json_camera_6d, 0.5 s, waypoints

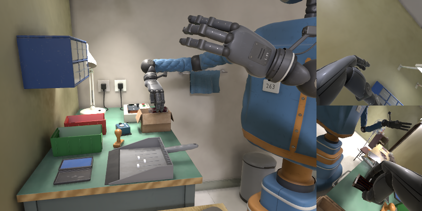R 0 10 1020, 3 99 15, 27 13 -95, 30, tips 17 23 124, 25 68 125, 6 70 125, -13 41 58. L 108 -145 473, -62 -29 73, 70 23 68, 96, tips 17 13 122, 29 -106 124, 6 -107 125, -18 -107 121. Camera 394, 0 -97 -23
{"right": {"position": [0.000, 0.010, 1.020], "rotation": [0.962, -0.072, 0.263, 0.271, 0.134, -0.953], "gripper": 0.030, "thumb": [0.017, 0.023, 0.124], "index": [0.025, 0.068, 0.125], "middle": [0.006, 0.070, 0.125], "ring": [-0.013, 0.041, 0.058]}, "left": {"position": [0.108, -0.145, 0.473], "rotation": [0.363, -0.930, -0.061, 0.699, 0.228, 0.678], "gripper": 0.096, "thumb": [0.017, 0.013, 0.122], "index": [0.029, -0.106, 0.124], "middle": [0.006, -0.107, 0.125], "ring": [-0.018, -0.107, 0.121]}}

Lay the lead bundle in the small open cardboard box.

{"right": {"position": [-0.004, 0.001, 1.046], "rotation": [0.996, 0.012, -0.087, -0.088, 0.145, -0.986], "gripper": 0.015, "thumb": [0.019, 0.043, 0.119], "index": [0.025, 0.059, 0.123], "middle": [0.006, 0.060, 0.122], "ring": [-0.013, 0.043, 0.056]}, "left": {"position": [0.108, -0.146, 0.473], "rotation": [0.365, -0.929, -0.061, 0.698, 0.229, 0.678], "gripper": 0.096, "thumb": [0.017, 0.013, 0.122], "index": [0.029, -0.106, 0.124], "middle": [0.006, -0.107, 0.125], "ring": [-0.018, -0.107, 0.121]}}
